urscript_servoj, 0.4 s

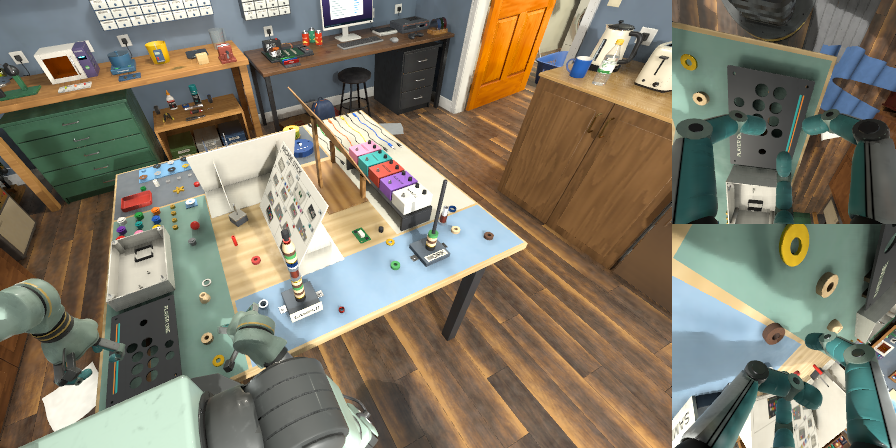R joints 0 13 -19 128 37 -99 41, 444 -140 52, 63 17 -76, 73 20 65, 51, tips 0 29 102, 31 18 147, -31 17 147. L joints 70 38 -76 116 119 -122 67, 434 160 160, -1 0 -100, -65 76 0, 44, tips 0 30 133, 26 -15 133, -26 -15 132. Torso joints 418. Base. Camera -76 -236 857, 66 -27 -70, -42 -91 -5
servoj([-0.0008, 0.2316, -0.3349, 2.2411, 0.6468, -1.7361, 0.7188]) # right
rq_move(164) # right
set_thumb([0.000, 0.029, 0.102]) # right
set_index([0.031, 0.018, 0.147]) # right
set_middle([-0.031, 0.017, 0.147]) # right
servoj([1.2233, 0.6614, -1.3193, 2.0178, 2.0730, -2.1270, 1.1706]) # left
rq_move(176) # left
set_thumb([0.000, 0.030, 0.133]) # left
set_index([0.026, -0.015, 0.133]) # left
set_middle([-0.026, -0.015, 0.132]) # left
set_torso([0.418])
set_base([0.000, 0.000, 0.0000])

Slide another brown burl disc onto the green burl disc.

servoj([-0.0382, 0.2543, -0.3646, 2.1391, 0.5470, -1.5444, 0.6605]) # right
set_index([0.031, 0.017, 0.146]) # right
set_middle([-0.031, 0.018, 0.147]) # right
rq_move(175) # left
set_thumb([0.000, 0.031, 0.133]) # left
set_middle([-0.026, -0.015, 0.133]) # left
set_base([0.000, 0.000, -0.0001])
